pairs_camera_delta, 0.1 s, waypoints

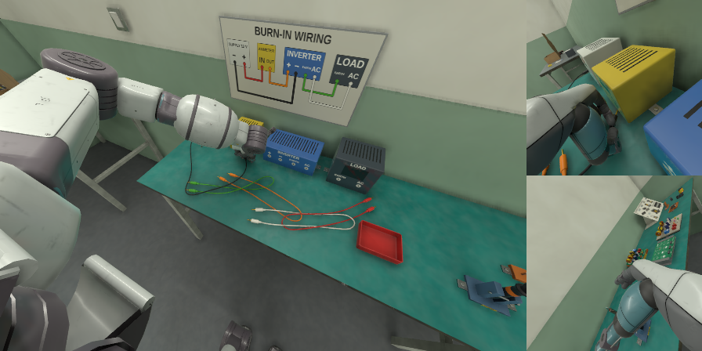R 590 279 185, -2 -64 77, 99 8 9, 119, tips 21 -14 152, 30 130 154, 6 130 155. L -80 -83 861, 11 51 85, 78 48 -39, 0, tips 24 -45 133, 27 -70 133, 8 -54 93. Base. Head 26 51. Camera 622, 0 -63 -77

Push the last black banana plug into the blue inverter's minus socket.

R: position x=+0 y=+0 z=+0 rotation rx=+0.0 ry=+0.1 rz=+0.2 thumb thumb_x=+0 thumb_y=+0 thumb_z=+0 | L: position x=-5 y=+15 z=-6 rotation rx=-0.8 ry=+0.0 rz=-0.3 thumb thumb_x=+0 thumb_y=+0 thumb_z=+0 index index_x=-1 index_y=-2 index_z=+3 middle middle_x=+1 middle_y=+0 middle_z=+0 | base forward=+0 left=+0 turn_left=-0.1 | head pan=-0.8 tilt=-0.2
